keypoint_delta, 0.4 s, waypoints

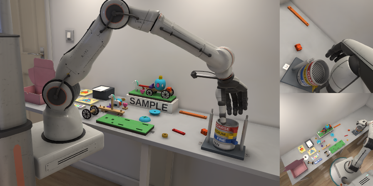R 403 368 956, 17 98 -11, 56 0 83, 116, tips 21 -3 177, 30 135 178, 6 135 178, -18 136 173, -39 134 152. Base. Camera 532, 1 28 96, 100 -5 0

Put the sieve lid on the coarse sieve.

R500501500503499504498500496t500497500i498504500m500481497r500490499l499501500 B500500500
